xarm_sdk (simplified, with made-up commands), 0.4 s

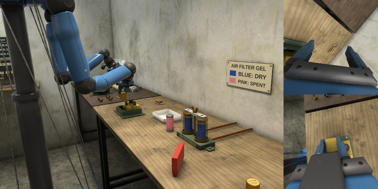R 433 109 144, 0 70 -72, 100 0 1, 34. L 486 278 195, 52 8 -85, 77 39 51, 94. Base. Camera -24 -1248 451, 39 89 -23, 91 -41 -5
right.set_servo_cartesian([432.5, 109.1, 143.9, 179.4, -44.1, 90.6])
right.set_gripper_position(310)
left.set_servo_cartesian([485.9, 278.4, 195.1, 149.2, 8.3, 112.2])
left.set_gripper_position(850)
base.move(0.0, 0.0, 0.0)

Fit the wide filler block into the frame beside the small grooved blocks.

right.set_servo_cartesian([432.6, 108.3, 132.5, 179.4, -44.1, 90.5])
right.set_gripper_position(0)
left.set_servo_cartesian([486.1, 278.5, 195.8, 149.2, 8.3, 112.2])
base.move(0.0, 0.2, 0.0)
